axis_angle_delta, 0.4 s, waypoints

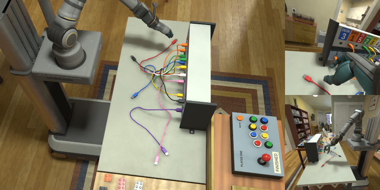R 502 244 131, 26 37 -89, 82 -57 0, 16, tips 13 19 105, 13 60 106, 6 36 62. Base. Camera 491 -824 1262, -6 51 -86, 99 12 0

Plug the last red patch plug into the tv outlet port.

position: -0.1 0.1 -5.7; rotation: 0.38 -0.38 -0.85 0.6; gripper: 1.6; thumb: 0.0 0.0 0.0; index: 0.0 0.0 0.0; middle: 0.0 0.0 -0.1
base: 0.0 0.0 0.0
